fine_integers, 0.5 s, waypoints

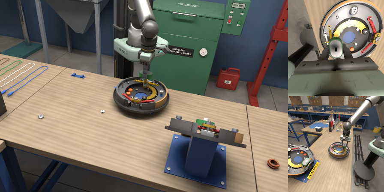R 451 -238 933, 0 0 -100, 62 -79 0, 41. Base. Camera 1275 -892 1507, -65 51 -56, 58 81 7
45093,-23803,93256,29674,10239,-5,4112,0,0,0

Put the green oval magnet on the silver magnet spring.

45070,-23753,91534,29670,10233,3,3114,9,11,4
